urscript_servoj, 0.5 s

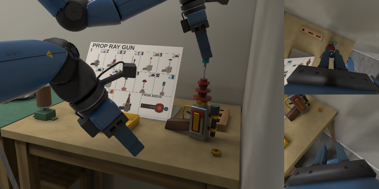R joints -42 -34 123 -30 -64 -126, 327 -130 116, 61 -5 -79, -9 -100 0, 31. L joints -18 34 81 7 -97 160, 649 1 271, 26 -22 -94, -65 -76 0, 19. Torso joints 841. Base. Camera 90 -549 356, 51 82 -27, 85 -52 2
servoj([-0.7257, -0.5887, 2.1469, -0.5211, -1.1222, -2.2005]) # right
rq_move(170) # right
servoj([-0.3138, 0.6001, 1.4198, 0.1298, -1.6968, 2.7907]) # left
rq_move(204) # left
set_torso([0.841])
set_base([0.000, 0.000, 0.0000])

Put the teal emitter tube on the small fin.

servoj([-0.3145, 0.5642, 1.3464, 0.1285, -1.5871, 2.7775]) # left
rq_move(255) # left
